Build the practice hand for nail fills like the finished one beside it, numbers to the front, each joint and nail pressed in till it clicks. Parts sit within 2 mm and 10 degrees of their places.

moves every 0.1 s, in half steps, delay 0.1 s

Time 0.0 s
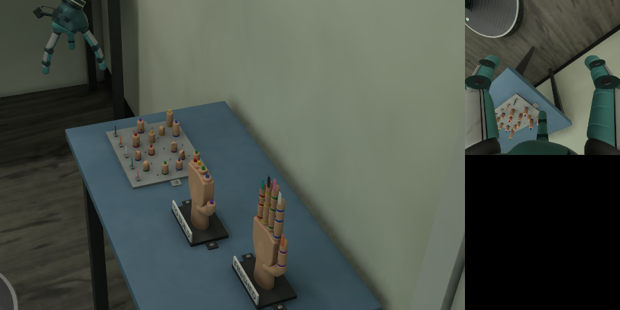C535 R411734682500600500573500569148t500416653i573542653m427542653e376651656

hold
R504504499502502498500t500506500i495497500m505497500
R509508497503508494500t500512500i490494500m510494500
R517516493505518491500t500511500i490494500m510494500
R529526484510528485500t500509500i491495500m509495500
R535530469512544486500t500506500i491495500m509495500
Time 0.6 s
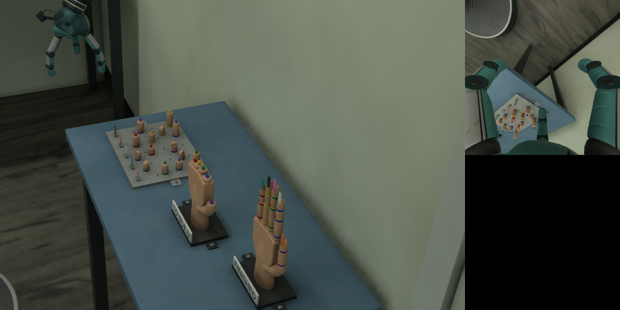C535 R416738680509599505583490555124t500429653i561535653m439535653e375656652

R536528453512558488500t500505500i491495500m509495500
R528522436507570493500t500505500i491495500m509495500
R519518418504580503500t500507500i491495500m509495500
R513510413502582510500t500508500i490495500m509495500
R511504415502578514500t500508500i490494500m510494500
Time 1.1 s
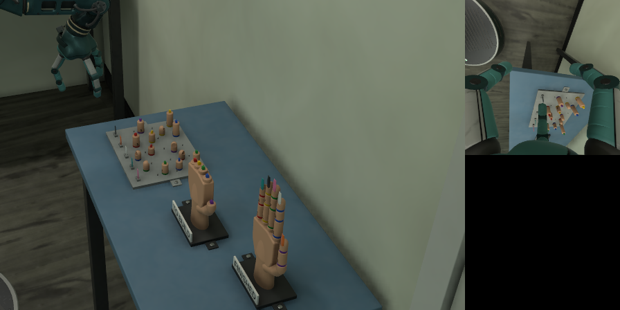C535 R422743660511599502599489487096t500440653i547527653m453527653e374666635

R508502424500572514500t500508500i490494500m510494500
R508502434500564510500t500508500i490494500m510494500
R507502444501554508500t500508500i490494500m510494500
R505500454501546506500t500508500i489494500m511494500
R504500464501536504500t500511500i489494500m511494500
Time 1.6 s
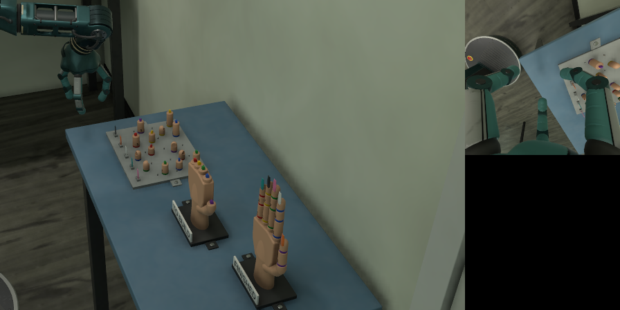C535 R424743645502600499580498440069t500450653i534520653m466520653e374669623

R502500472501528504500t500512500i489493500m511493500
R503498482502518502500t500512500i489494500m511493500
R502500490500510500500t500513499i495497499m505497499
R501500496500504500500t500513499i495497499m505497499
Rt500513500
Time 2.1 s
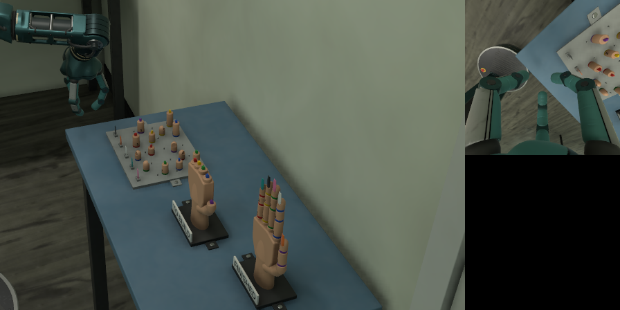C535 R424743640500600500570500428037t500469652i521512652m478512652e373670619

Rt500510496i483490493m517490493
Rt500501500i499499500m501499500
Rt500502499i498499499m502499499
Rt500515495i487493492m513493492
Rt500500501i504503502m496502502
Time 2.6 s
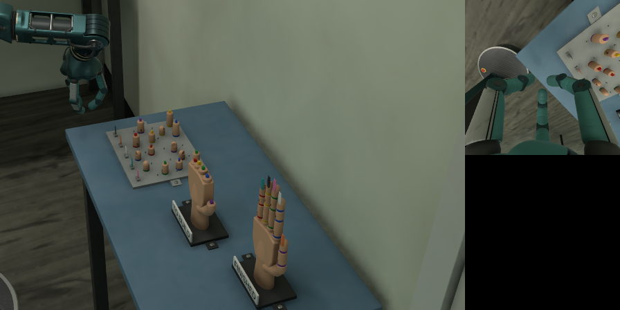C535 R424743640500600500570500429016t500480650i513507649m487508649e373670619

Rt500501500i498499500m502499500
Rt500492504i511507506m489507506
R500500502
B500500499
B500500498
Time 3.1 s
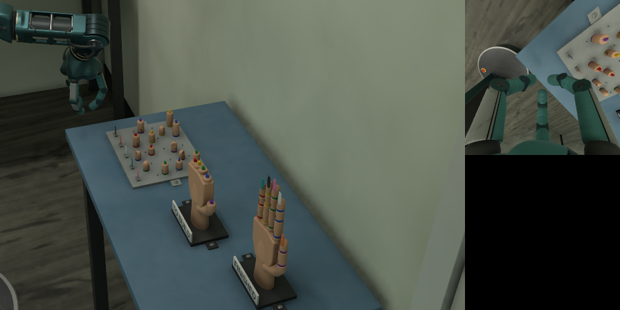C535 R424743640500600500570500429026t500478652i518510652m482510652e373670619

R498500502 B500500497
B500500496
R497500504 B500500495
R499500506500498500500 B500500494
R499500508 B500500493
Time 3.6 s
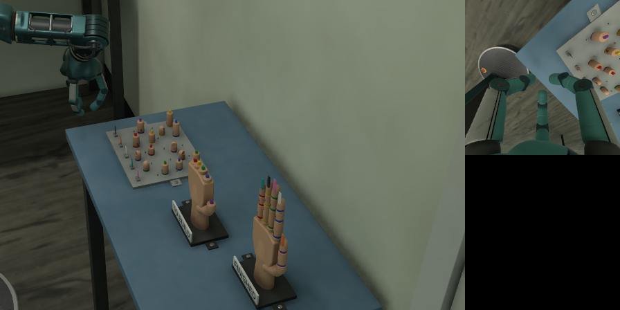C535 R425743639500600500569500428027t500478653i519511653m481511653e373670619

R496500510500498500500 B500500492
R496500512500498500500 B500500491
R496500512500496500500 B500500491
R496500514500496500500 B500500490
R494500515500496500500 B500500489
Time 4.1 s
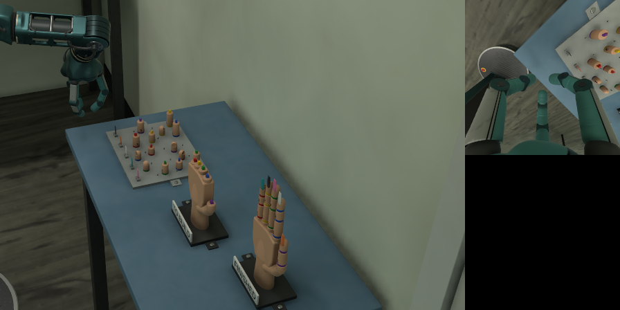C535 R425743638500600500569500427027t500478653i519511653m481511653e373670618

R493500517500496500500 B500500488
R493500517500496500500 B500500487
R495500519500496500500 B500500486
R493500519500496500500 B500500486
R493500521500494500500 B500500486
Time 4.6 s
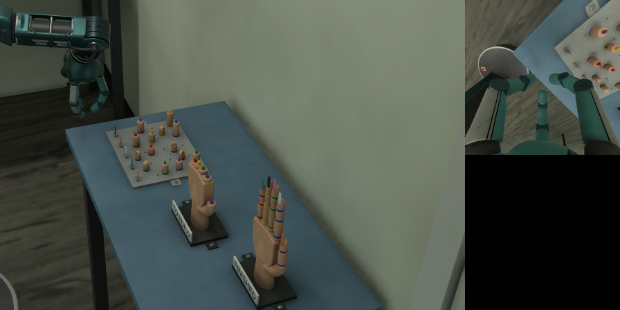C535 R425743637500600500568500427027t500478653i519511653m481511653e373671617

R492500523500494500500 B500500485
R492498525500494500500 B500500483
R492500525500494500500 B500500482
R492500525500494500500 B500500482
R492500527502494500500 B500500482
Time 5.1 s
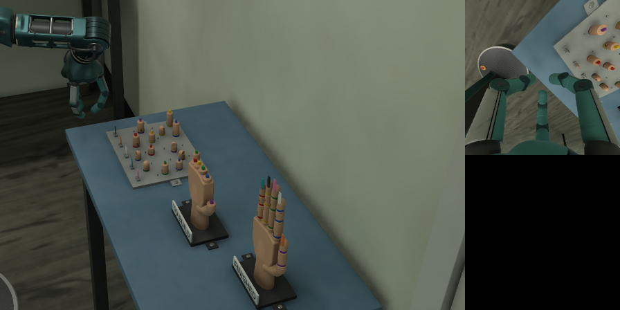C535 R426743637500600500568500426027t500478653i519511653m481511653e373671616

R489500529502494500500 B500500481
R489500531500492500500 B500500480
R489500531500492500500 B500500480
R489500531500492500500 B500500479
R489500533500492500500 B500500479
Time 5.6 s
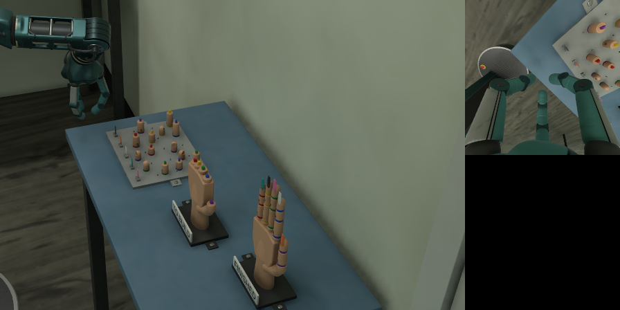C535 R426743636500600500567500426027t500478653i519511653m481511653e373672615

R489500535500492500500 B500500478
R489500535500492500500 B500500478
R489500535500492500500 B500500477
R489500535500492500500 B500500477
R488500537500492500500 B500500477
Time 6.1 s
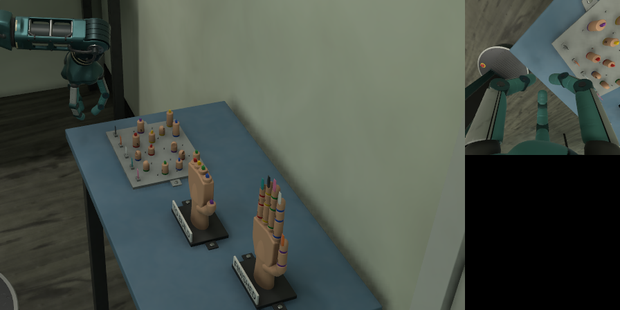C535 R426743635500600499566500425027t500478653i519511653m481511653e373673613

R488500539502490500500 B500500476
R488500539502490500500 B500500476
R488498539500492500500 B500500476
R488498539500492500500 B500500476
R488500539500490500500 B500500475
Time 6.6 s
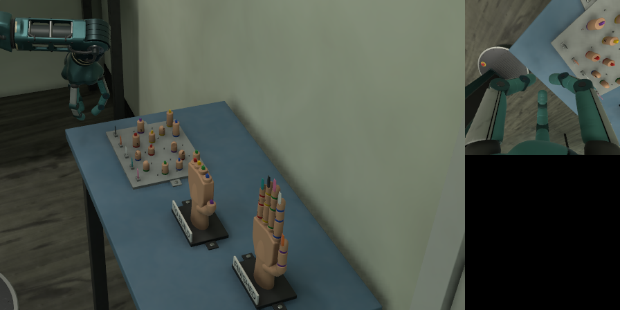C535 R426743635500600500566500425027t500478653i519511653m481511653e374673612

R488500539500490500500 B500500475
R488500541500490500500 B500500475
R488500541500490500500 B500500475
R486500540500490500500 B500500475
R486500540502490500500 B500500475
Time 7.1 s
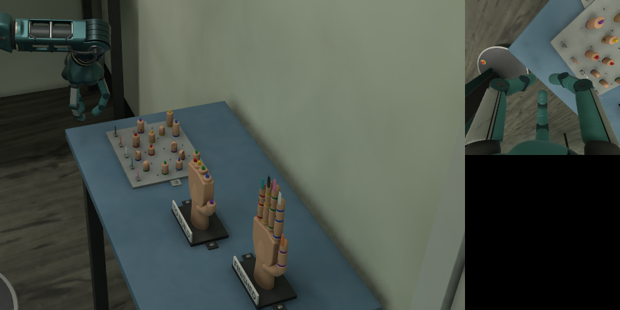C535 R426743634500600499566499425027t500478653i519511653m481511653e374673611

R488500541502490500500 B500500475
R488500541500490500500 B500500475
R488500541500490500500 B500500476
R488500541500490500500 B500500476
R488500541500492500500 B500500476
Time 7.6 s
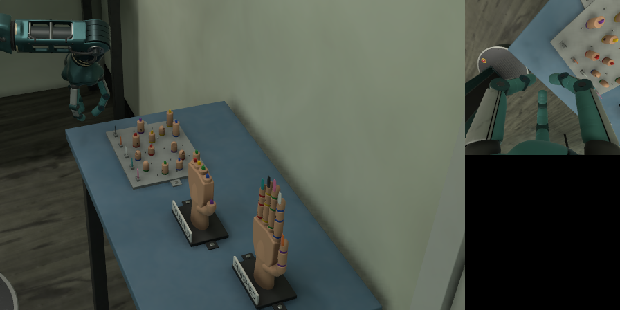C535 R426743634500600500566500425027t500478653i519511653m481511653e374673610

R488500539500492500500 B500500475
R488500539502490500500 B500500476
R488500539502490500500 B500500476
R488500539500490500500 B500500477
R488500539500490500500 B500500477
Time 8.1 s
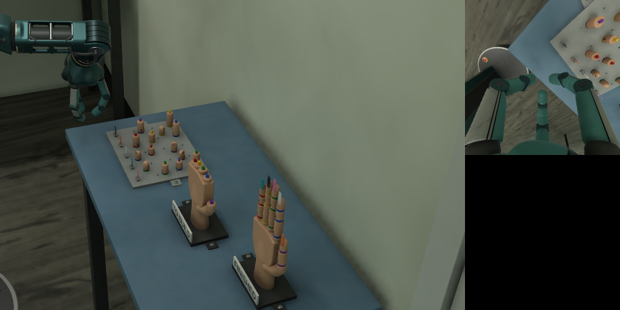C535 R426743634500600500566500425027t500478653i519511653m481511653e374673608

R488500539500492500500 B500500477
R488500539500492500500 B500500478
R488500537500492500500 B500500478
R488498537500492500500 B500500479
R488498537500490500500 B500500479
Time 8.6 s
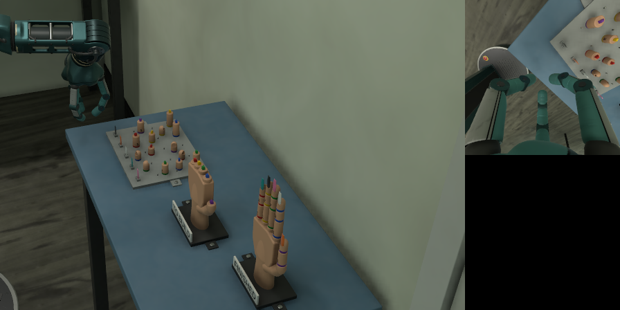C535 R426743634500600500566500425027t500478653i519511653m481511653e374673608

R489500535500490500500 B500500480
R489500533502492500500 B500500480
R491500533502492500500 B500500481
R491500533500492500500 B500500481
R491500531500492500500 B500500482
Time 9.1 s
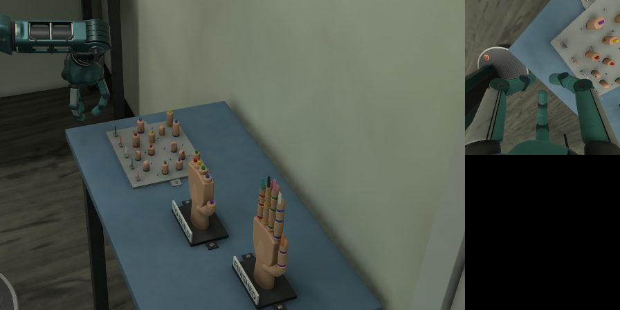C535 R426743634500600500566500425027t500478653i519511653m481511653e375672607

R491500529500494500500 B500500483
R491500529500494500500 B500500484
R489500529500494500500 B500500484
R490500527500494500500 B500500485
R492500525500494500500 B500500486
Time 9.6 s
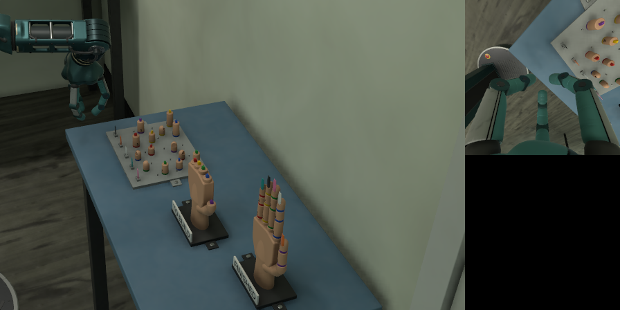C535 R426743635500600500566500425027t500478653i519511653m481511653e375672607

R492500525502494500500 B500500487
R492500523502494500500 B500500487
R493500521500494500500 B500500488
R493500521500494500500 B500500489
R493500519500496500500 B500500490
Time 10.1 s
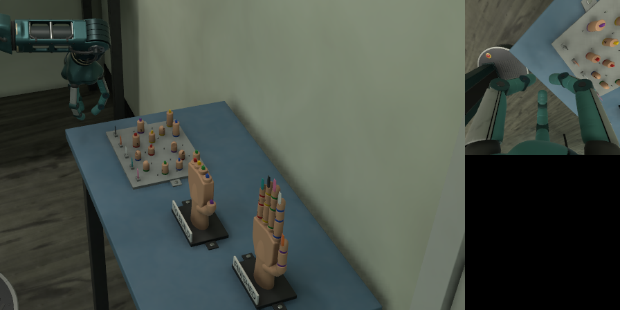C535 R426743635500600500567500426027t500478653i519511653m481511653e375672606

R495500519500496500500 B500500491
R495500517500496500500 B500500492
R496498516500496500500 B500500492
R496498514500496500500 B500500493
R496500512 B500500494
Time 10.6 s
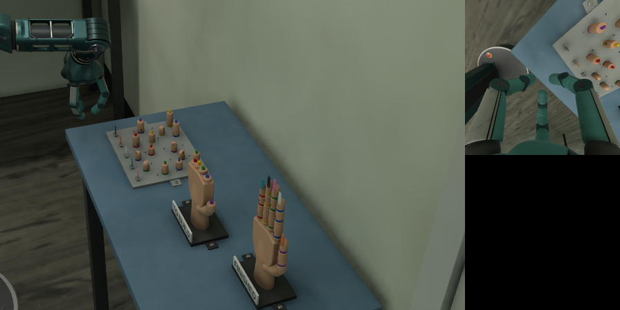C535 R426743636500600500567500426027t500478653i519511653m481511653e375671607

R496500510500498500500 B500500495
R496500510500498500500 B500500496
R499500508500498500500 B500500497
R499500508500498500500
R499500506
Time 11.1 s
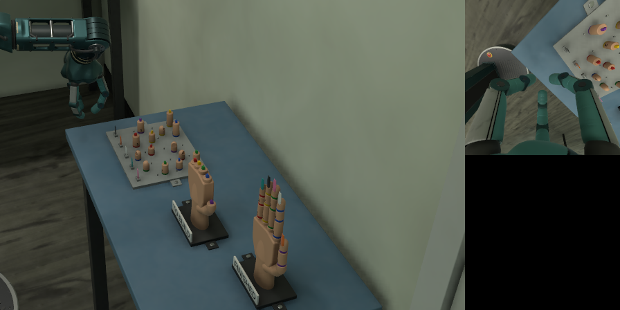C535 R425743637500600500568500427027t500478653i519511653m481511653e375671607

R493500517500496500500
R490500523500494500500
R492500515 B502500500
R491500505 B504500500
R492500501 B505500500
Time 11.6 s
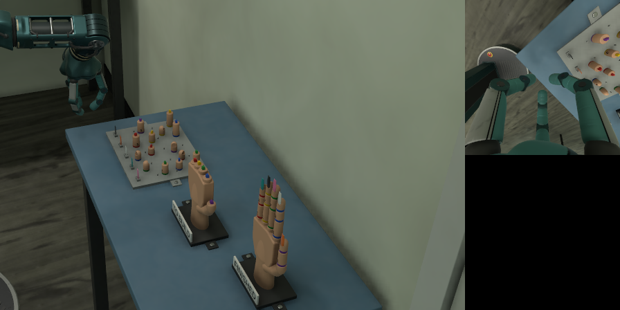C535 R424743640500600499570499428027t500478653i519511653m481511653e375672608

R492500501 B505500500
R488500502 B506500500
R485500506 B507500500
R483500505 B508500500
R483500505 B509500500
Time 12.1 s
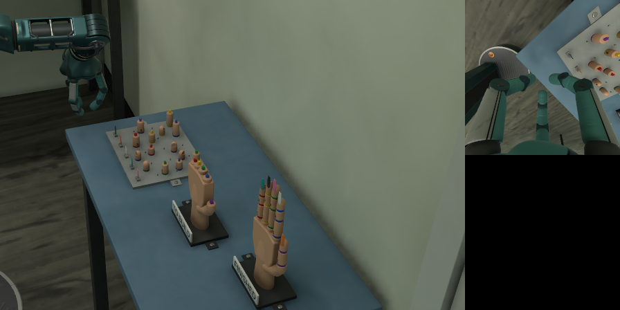C535 R424743640500600500570500428027t500478653i519511653m481511653e375674607

R483500505 B510500500
R481500505 B511500500
R477502505 B512500500
R477500507 B512500500
R475500506 B513500500
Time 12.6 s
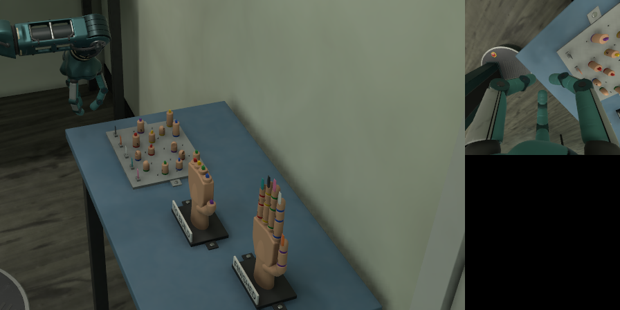C535 R424743640500600500570499428027t500478653i519511653m481511653e375677605

R473500506 B514500500
R472500508 B514500500
R472500508 B515500500
R470500508 B515500500
R470500508 B516500500
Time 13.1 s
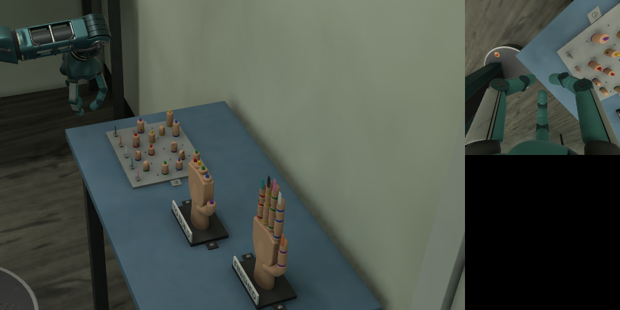C535 R424743640500600500570500428027t500478653i519511653m481511653e376681602

R470500510 B516500500
R468500509 B516500499
R468500509 B516500499
R469502507 B517500500
R468500509 B517500500
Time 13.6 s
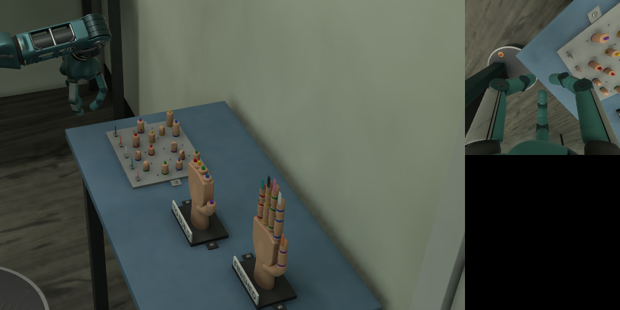C535 R424743640500600500570499428027t500478653i519511653m481511653e377684598

R468500509 B517500500
R468500509 B517500500
R466500509 B517500500
R469500507 B517500500
R469500507 B517500500
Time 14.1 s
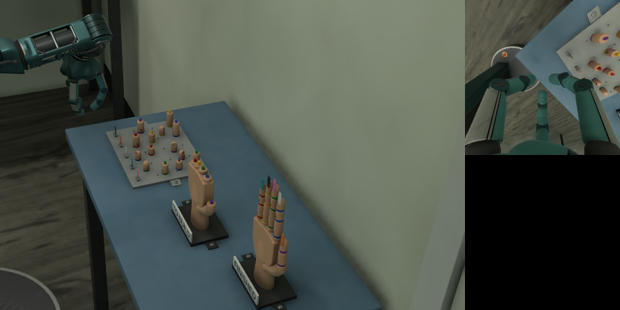C535 R425743640500600500570499428027t500478653i519511653m481511653e380686594

R468500509 B516500500
R470500510 B515500500
R472500508 B515500500
R472500508 B515500500
R472500508 B515500500
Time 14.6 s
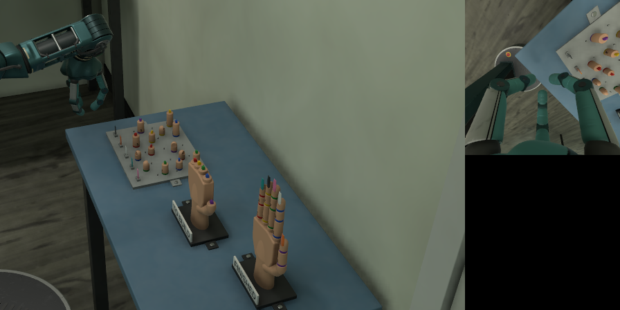C535 R425743640500600500570499428027t500478653i519511653m481511653e382687590

R473500506 B514500500
R475500506 B513500500
R477500507 B512500500
R477500507 B512500500
R479500507 B511500500
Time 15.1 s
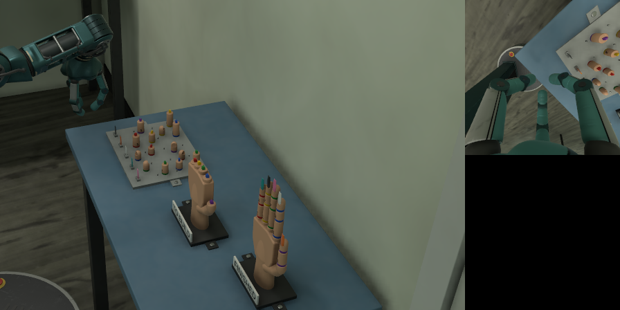C535 R425743640500600499570499428027t500478653i519511653m481511653e385688587

R481500505 B510500500
R483500503 B509500500
R485500504 B508500500
R485500504 B507500499
R487500504 B506500499
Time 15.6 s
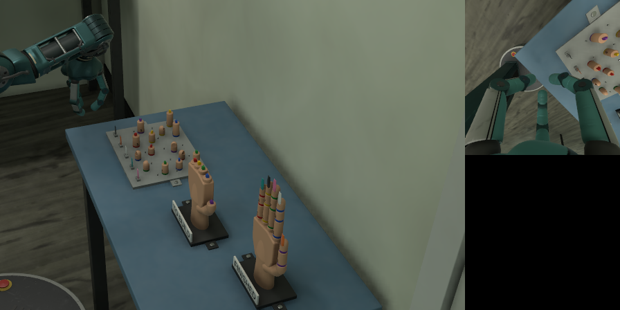C535 R425743640500600500570500428027t500478653i519511653m481511653e387688584

R490500502 B506500500
R491500503 B505500500
R494500501
B502500500
R496500501
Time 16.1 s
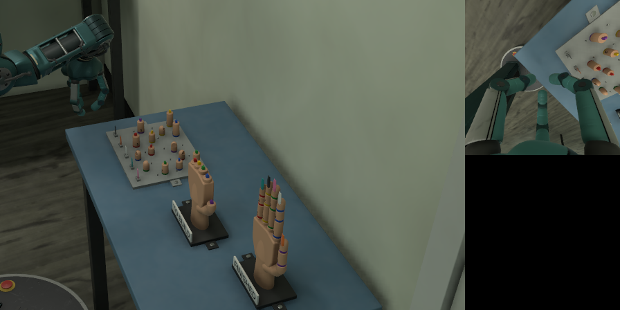C535 R425743640500600500570500428027t500478653i519511653m481511653e388688583

hold
hold
hold
R516500502
R537502508
R569506515
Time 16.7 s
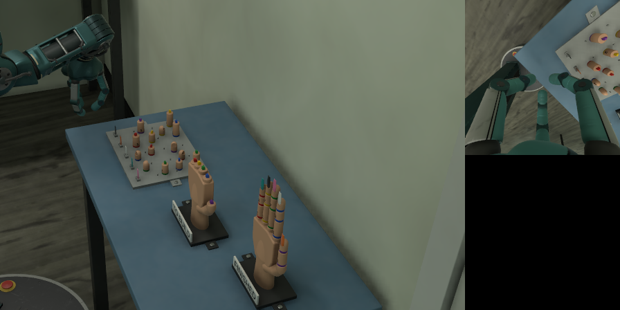C535 R427743640500600500570500428027t500478653i519511653m481511653e391688585

R594508521500502500500
R602506522
R598506519
R579504514
R557502511
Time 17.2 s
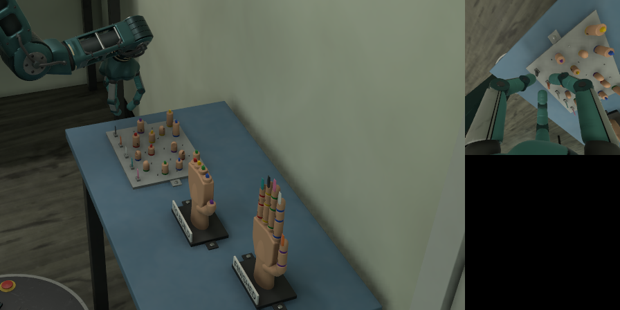C535 R452745646500600500569500428027t500478653i519511653m481511653e411681597

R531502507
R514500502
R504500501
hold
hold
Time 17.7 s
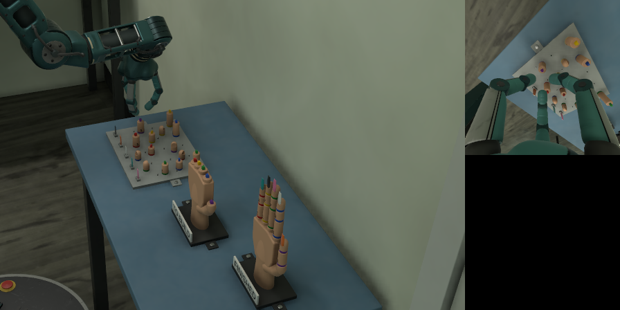C535 R458746647500600500569500428027t500478653i519511653m481511653e415679599

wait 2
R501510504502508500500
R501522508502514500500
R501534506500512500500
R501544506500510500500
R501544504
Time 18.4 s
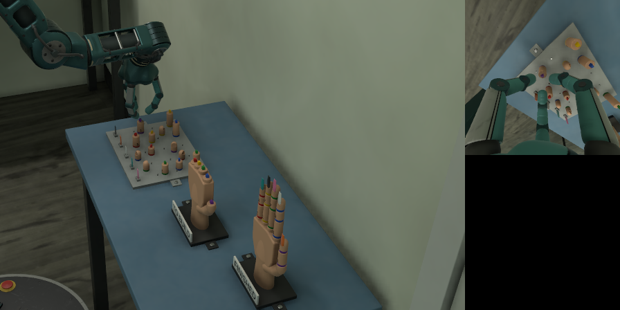C535 R458751648500600500563500422027t500478653i519511653m481511653e416679599

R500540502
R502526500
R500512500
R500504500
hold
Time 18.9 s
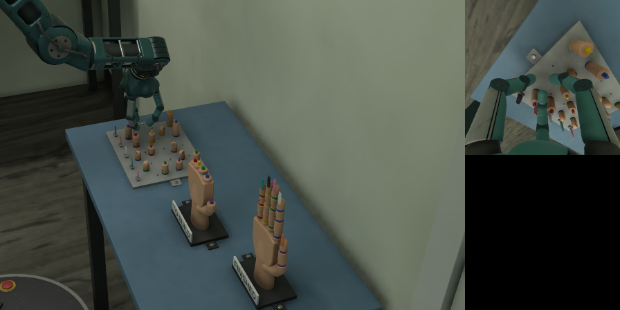C535 R458759649500600500562500421027t500478653i519511653m481511653e418677601

hold
R500490500
R500478498
R493468491500496500500
R486464486500490500500
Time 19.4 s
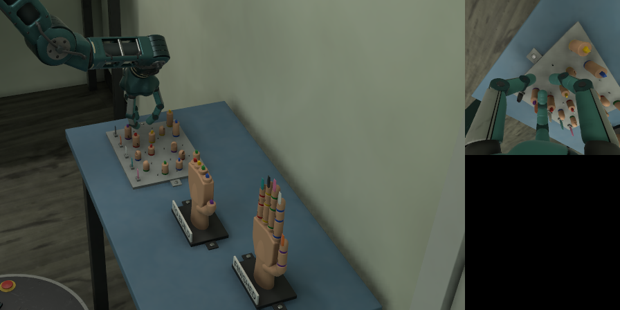C535 R458755648500600501563500422027t500478653i519511653m481511653e416679599

R479472479500486500500
R474484472498484500500
R474498472498486500500
R479508479500490500500
R488510488500494502500
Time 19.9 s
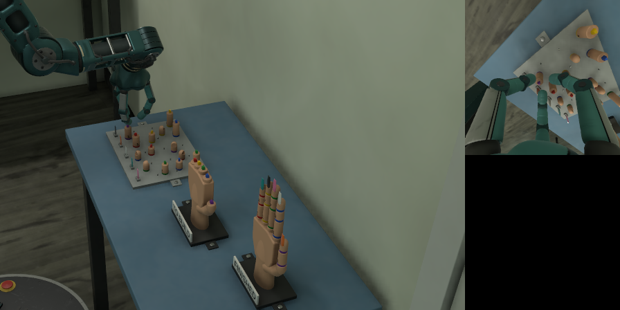C535 R452751642501600500571500430027t500478653i519511653m481511653e409683594

R495508493
hold
R500502500500500500500
hold
hold
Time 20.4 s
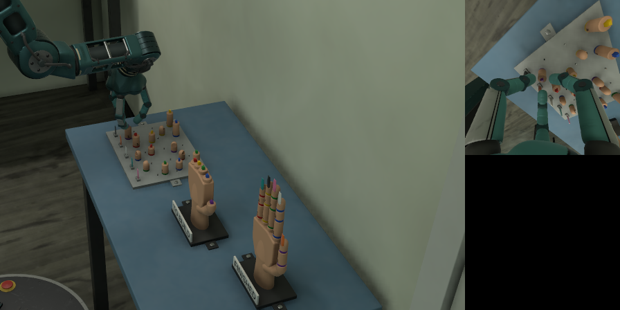C535 R451753641500600500573500431027t500478653i519511653m481511653e409683594

hold
R500510500500498500500
R500520502500496500500
R500524502
R500524500
R500518500
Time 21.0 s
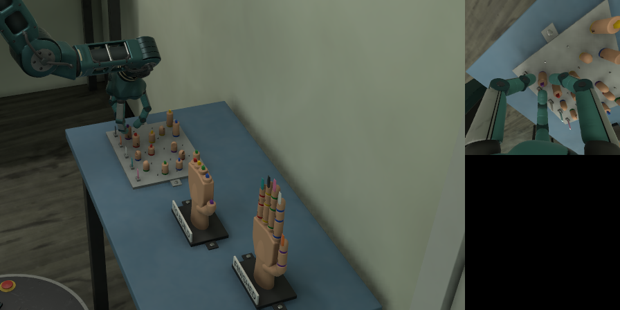C535 R451758641500600500574500433027t500478653i519511653m481511653e411682595

R500510500
R500504500
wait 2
R500500500t500505500i495497500m505497500
hold
Rt500505500i495497500m505497500
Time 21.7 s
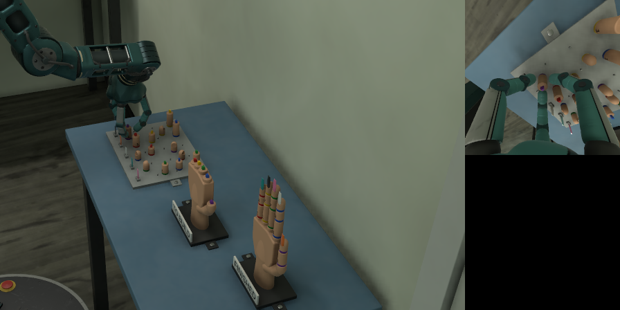C535 R451759641500600500574500433020t500481653i516509653m484509653e411682595

Rt500505500i495497500m505497500
Rt500505500m504497500
Rt500515492i481489487m519489487
Rt500528481i465480470m535480470
Rt500530478i463479465m537479465
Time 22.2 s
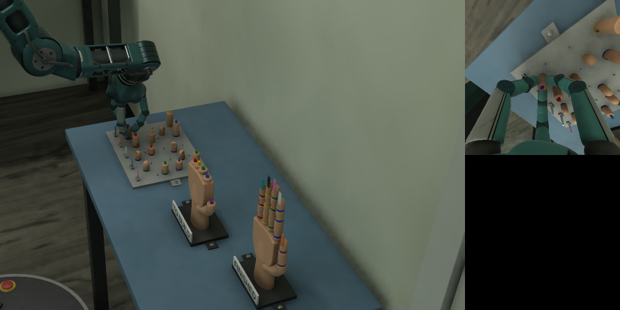C535 R451759641500600500574500433011t500486652i512507652m488507652e411682595

R500494500t500525483i468481472m532481472
R500486500t500526483i466481471m534481471
R500474498500502500500t500528481i464480468m536480468
R500462498500506498500t500530479i463479465m537479465
R503452492500510498500i463478464m537478464
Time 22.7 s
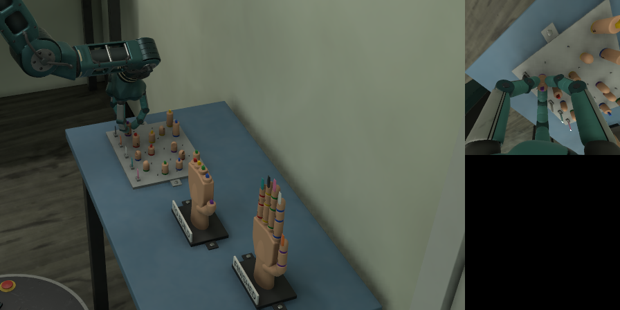C535 R451755641500600500573500432010t500486651i512507652m488507652e409683594

R509444483500512498500
R517434468502518498500
R527426454502524498500
R538424435502530498500
R545428418502534498500
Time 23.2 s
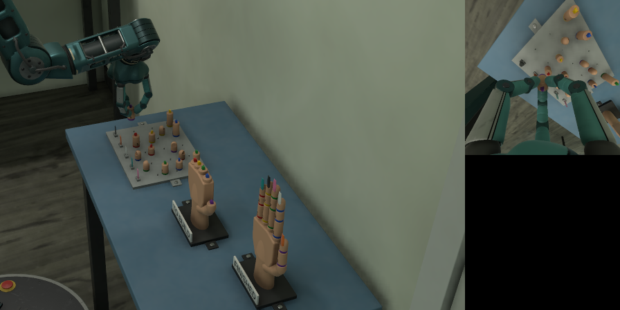C535 R457735631503600502558500418010t500487651i512507652m488507652e406685588

R553432409500538498500
R555440403500542498500
R558450400500542500500
R561458396498542500500
R563462394498544500500
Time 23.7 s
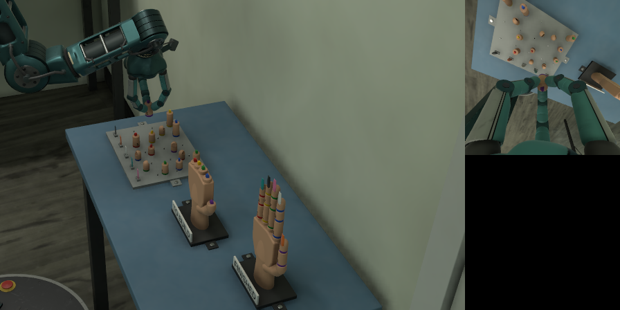C535 R471720607504600502526501404010t500487651i512507652m488507652e412683580

R563468394500544500500
R561474392500544502500
R561480392500544502500
R563486390498542502500
R563494390498538502500
